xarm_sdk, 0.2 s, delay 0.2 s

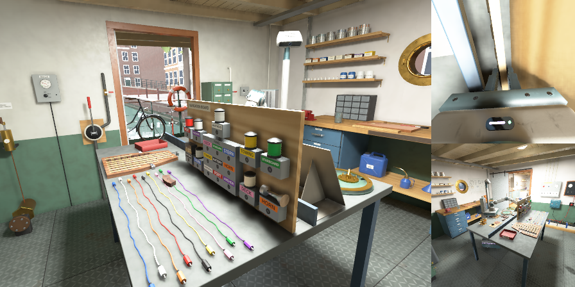R 776 132 885, 28 -14 -95, 86 -40 32, 21. Base. Camera 1690 691 1348, -80 -54 -25, -56 83 -2
arm.set_servo_cartesian([776.0, 131.5, 884.6, 161.5, 0.4, 64.9])
arm.set_gripper_position(162)
base.move(0.0, 0.0, 0.0)

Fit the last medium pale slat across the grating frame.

arm.set_servo_cartesian([776.7, 130.8, 881.9, 161.6, 0.3, 64.9])
